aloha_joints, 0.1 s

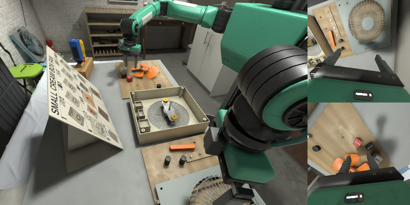R joints 95 54 -102 95 -87 81 -11, 617 -341 900, 0 1 -100, 77 -64 -1, 50. L joints 94 46 -83 78 90 -100 -3, 687 350 1017, 0 1 -100, 57 82 1, 110. Torso joints 583. Base. Camera 874 393 1302, -39 -64 -66, -89 45 8
[1.638, 0.802, -1.455, 1.355, 1.571, -1.743, -0.051, 1.00, 1.666, 0.947, -1.786, 1.652, -1.519, 1.419, -0.185, 0.45, 0.583, 0.000, 0.000, 0.000]

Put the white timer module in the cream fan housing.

[1.637, 0.802, -1.455, 1.355, 1.571, -1.744, -0.051, 1.00, 1.652, 0.992, -1.780, 1.558, -1.522, 1.425, 0.067, 0.45, 0.582, 0.000, 0.000, 0.000]
